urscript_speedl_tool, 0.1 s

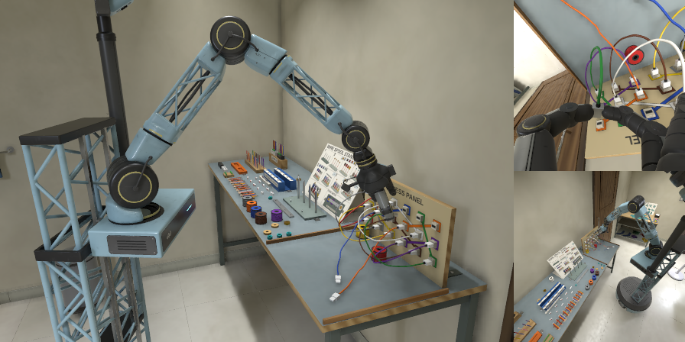R 401 489 1093, 41 91 -6, 21 -3 98, 11, tips 0 -21 157, 30 126 156, 0 14 160, -30 126 156. Base. Camera 719, -1 29 96, 100 4 0

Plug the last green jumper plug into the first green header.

speedl(in_tool([-0.050, 0.058, 0.032, -0.40, 0.10, -0.90]), a=5)
rq_move(255)
set_thumb([0.000, 0.000, 0.000])
set_index([0.000, 0.000, 0.000])
set_middle([0.000, 0.000, 0.000])
set_ring([0.000, 0.000, 0.000])
set_base([0.000, 0.000, 0.00])
